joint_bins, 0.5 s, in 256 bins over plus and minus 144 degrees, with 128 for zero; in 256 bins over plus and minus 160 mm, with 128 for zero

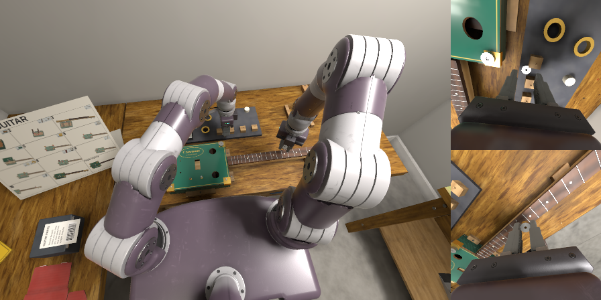R joints 20 12 40 107 0 21 -168, 352 -295 112, 0 0 -100, -53 -85 0, 20. L joints -31 57 18 59 0 47 -59, 499 -79 64, -1 1 -100, 100 -1 -1, 36. Torso joints 800. Base. Camera 7 -11 788, 47 -6 -88, -14 -99 0

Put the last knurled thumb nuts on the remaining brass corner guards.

128 128 128 128 128 128 128 1 128 129 128 127 128 127 128 97 128 128 128 128
